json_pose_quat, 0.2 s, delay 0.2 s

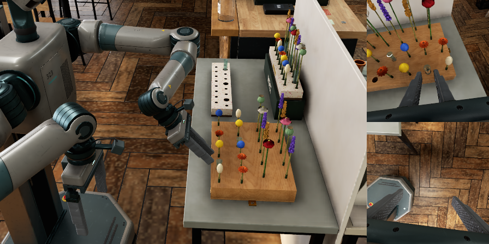R 378 -424 187, 0 0 -100, 0 -100 0, 128. L 629 -86 101, 64 6 -76, 9 -100 0, 31. Base. Camera 715 -1048 926, -14 80 -58, 99 16 -1
{"right": {"position": [0.378, -0.424, 0.187], "rotation": [0.001, -1.000, 0.001, 0.001], "gripper": 0.128}, "left": {"position": [0.629, -0.086, 0.101], "rotation": [0.016, -0.938, -0.042, -0.344], "gripper": 0.031}, "base": [0.000, 0.000, 0.000]}

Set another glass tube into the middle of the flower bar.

{"right": {"position": [0.378, -0.423, 0.187], "rotation": [0.000, -1.000, 0.001, 0.000]}, "left": {"position": [0.651, -0.083, 0.074]}}
